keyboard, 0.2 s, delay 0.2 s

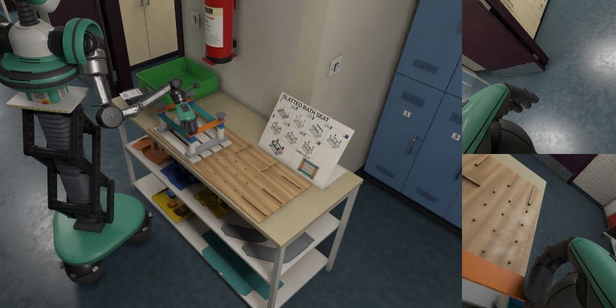R -171 1048 1405, 1 100 0, 52 -1 -86, 30, tips 15 22 124, 24 69 125, 6 66 124, -10 43 56, -22 42 51. L -1095 889 1809, 0 100 -1, -14 -1 -99, 96, tips 15 12 123, 21 -106 124, 4 -106 125, -13 -107 122, -28 -104 102. Base. Camera 1220, 1 65 76, 100 -2 0

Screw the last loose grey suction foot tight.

R> z6 thumb 0 -4 0 index 0 2 0 middle 0 2 0
